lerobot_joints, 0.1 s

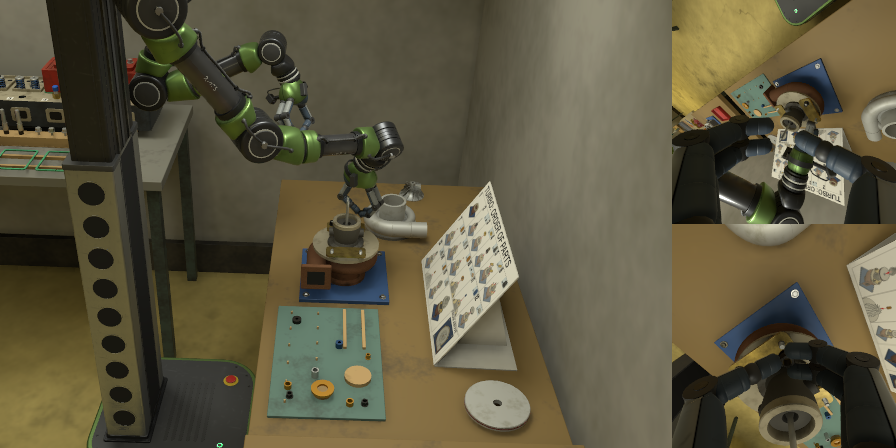R joints -26 28 56 30 -105 57, 526 42 150, 6 -3 -100, 87 -48 7, 3, tips 0 -11 129, 12 9 131, -12 9 131. L joints 0 -25 142 0 -88 -116, 352 141 322, 12 -58 -81, 60 69 -40, 21, tips 0 19 129, 12 -18 131, -12 -19 130. Torso joints 830. Base. Camera 424 -1662 1184, 2 85 -53, 100 0 4
{"right_j1.pos": -25.6, "right_j2.pos": 27.8, "right_j3.pos": 56.5, "right_j4.pos": 29.5, "right_j5.pos": -104.9, "right_j6.pos": 56.7, "right_grip.pos": 2, "right_thumb_x.pos": 0.0, "right_thumb_y.pos": -10.9, "right_thumb_z.pos": 129.4, "right_index_x.pos": 11.5, "right_index_y.pos": 9.2, "right_index_z.pos": 130.6, "right_middle_x.pos": -11.5, "right_middle_y.pos": 9.5, "right_middle_z.pos": 130.6, "left_j1.pos": 0.1, "left_j2.pos": -24.8, "left_j3.pos": 142.0, "left_j4.pos": 0.1, "left_j5.pos": -88.2, "left_j6.pos": -115.9, "left_grip.pos": 16, "left_thumb_x.pos": 0.0, "left_thumb_y.pos": 19.3, "left_thumb_z.pos": 129.3, "left_index_x.pos": 11.5, "left_index_y.pos": -18.2, "left_index_z.pos": 130.6, "left_middle_x.pos": -11.5, "left_middle_y.pos": -18.5, "left_middle_z.pos": 130.1, "t1.pos": 830.4, "forward.pos": 0.0, "left.pos": 0.0, "turn_left.pos": 0.0}

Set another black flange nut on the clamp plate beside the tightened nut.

{"right_j1.pos": -25.8, "right_j2.pos": 28.0, "right_j3.pos": 53.7, "right_j4.pos": 29.3, "right_j5.pos": -102.4, "right_j6.pos": 55.5, "right_grip.pos": 0, "right_thumb_x.pos": 0.0, "right_thumb_y.pos": -8.8, "right_thumb_z.pos": 127.9, "right_index_x.pos": 11.5, "right_index_y.pos": 7.2, "right_index_z.pos": 129.3, "right_middle_x.pos": -11.5, "right_middle_y.pos": 8.0, "right_middle_z.pos": 129.6, "left_j1.pos": 0.1, "left_j2.pos": -24.9, "left_j3.pos": 142.0, "left_j4.pos": 0.1, "left_j5.pos": -88.1, "left_j6.pos": -115.9, "left_grip.pos": 16, "left_thumb_x.pos": 0.0, "left_thumb_y.pos": 19.2, "left_thumb_z.pos": 129.4, "left_index_x.pos": 11.5, "left_index_y.pos": -18.8, "left_index_z.pos": 130.5, "left_middle_x.pos": -11.5, "left_middle_y.pos": -18.4, "left_middle_z.pos": 130.2, "t1.pos": 830.4, "forward.pos": 0.1, "left.pos": 0.1, "turn_left.pos": 0.0}
